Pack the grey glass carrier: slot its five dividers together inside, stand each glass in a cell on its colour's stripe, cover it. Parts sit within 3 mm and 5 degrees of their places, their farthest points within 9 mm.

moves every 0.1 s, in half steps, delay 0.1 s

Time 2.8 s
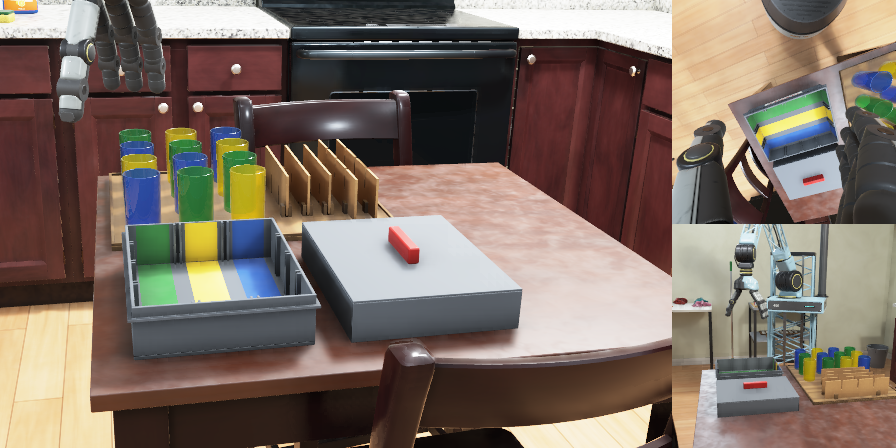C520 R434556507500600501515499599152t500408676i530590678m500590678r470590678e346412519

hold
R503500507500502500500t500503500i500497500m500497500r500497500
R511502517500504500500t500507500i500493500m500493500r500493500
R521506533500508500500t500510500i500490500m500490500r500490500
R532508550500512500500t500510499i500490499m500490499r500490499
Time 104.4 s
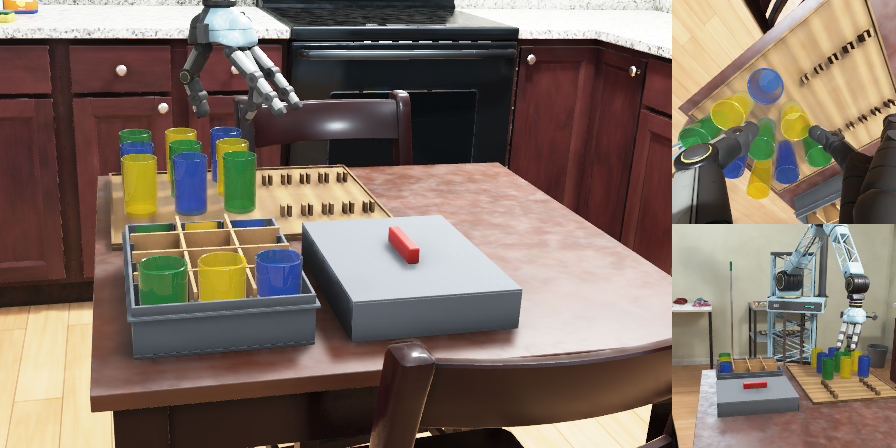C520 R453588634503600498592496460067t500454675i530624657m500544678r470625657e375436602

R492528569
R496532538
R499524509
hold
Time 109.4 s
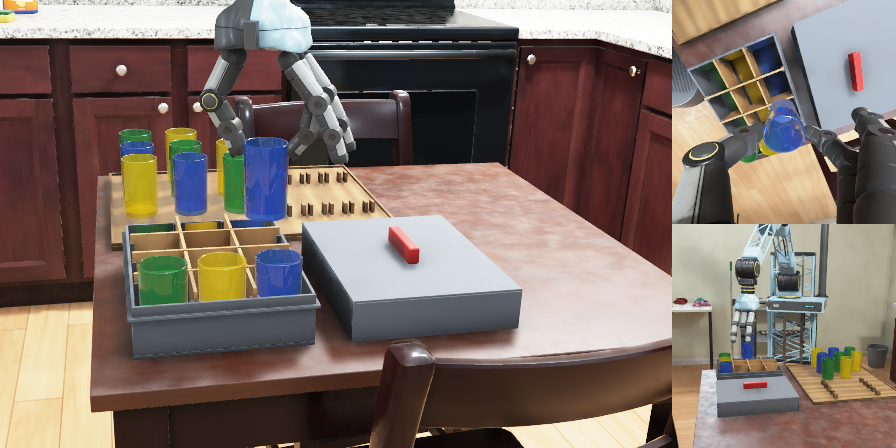C520 R482573513503600500599497486048t500463676i530597676m500535678r470596676e387436539

R504514483
R502506497
hold
hold
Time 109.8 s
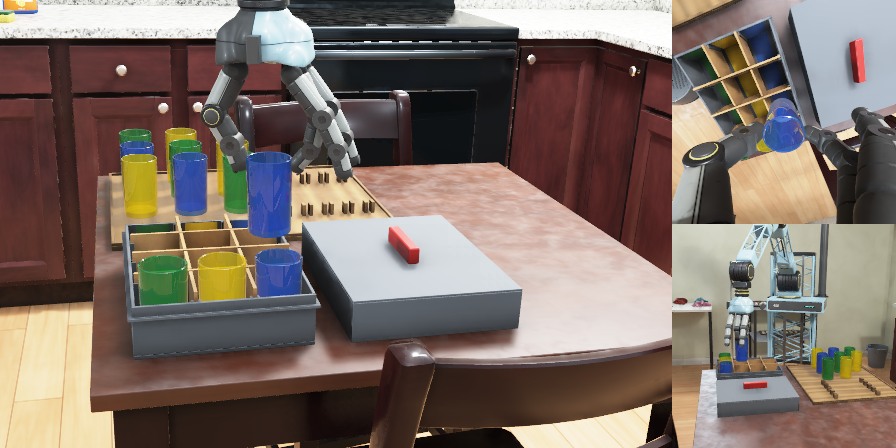C520 R483576509504600500599496486048t500463676i530597676m500535678r470596676e389439536

hold
hold
R500514500501500503500
R500530500
R501554498
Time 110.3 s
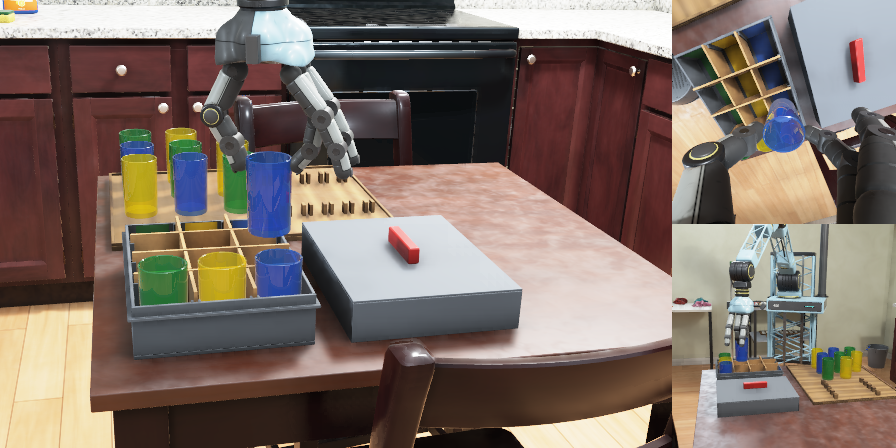C520 R483576509504600499599496486048t500463676i530597676m500535678r470596676e389439536

R500566500
R500576500
R500576500
R500566500
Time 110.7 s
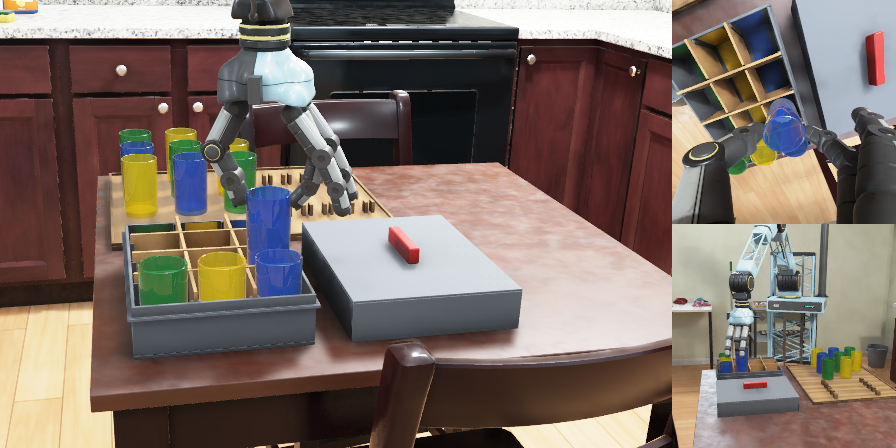C520 R483589509503600500599497486048t500463676i530597676m500535678r470596676e395446534

R497550501
R500532500
R498522499
R500510500
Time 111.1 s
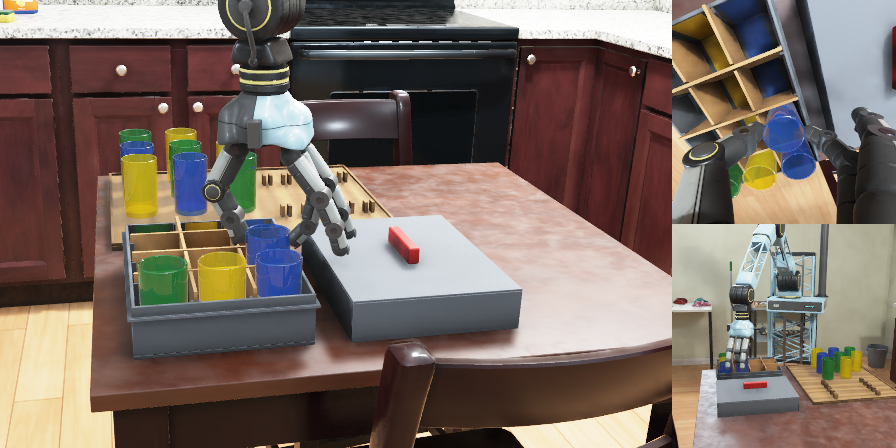C520 R482601509503600500599497486048t500463676i530597676m500535678r470596676e399452533

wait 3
Rt500507499m500489498
Rt500499500m500499500
Rm500501500
hold
